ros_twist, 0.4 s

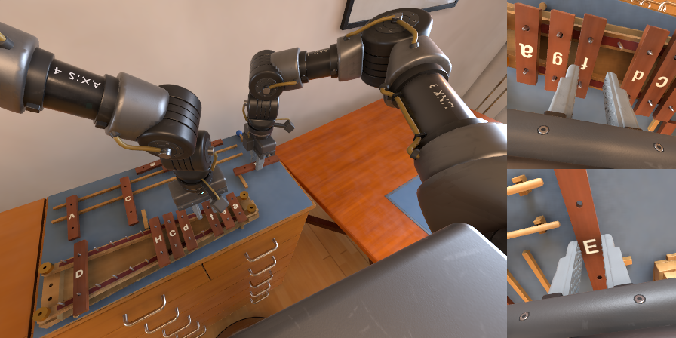R 551 -221 1004, 0 7 -100, -100 -7 0, 23. L 423 -31 1041, 0 0 -100, -9 100 0, 28. Base. Camera 123 -32 1521, 60 -25 -76, -39 -92 0

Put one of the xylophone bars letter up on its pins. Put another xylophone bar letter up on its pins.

right_twist: {linear: {x: -0.058, y: 0.186, z: 0.079}, angular: {x: -0.03, y: -0.05, z: 0.84}}
right_gripper: {position: 0.000}
left_twist: {linear: {x: 0.012, y: 0.251, z: 0.043}, angular: {x: -0.01, y: 0.01, z: 0.61}}
left_gripper: {position: 0.028}
cmd_vel: {linear: {x: 0.000, y: 0.000}, angular: {z: 0.000}}
